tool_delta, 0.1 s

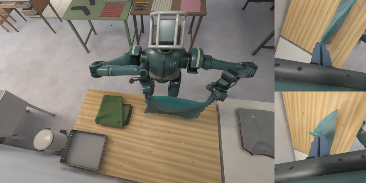R -33 845 370, 1 93 -37, -17 37 92, 3. L 348 841 307, -28 89 -35, -6 35 94, 3. Base. Camera 2035, -10 90 43, 99 11 0

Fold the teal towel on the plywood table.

R501502500500498515499 L499501500500500502497
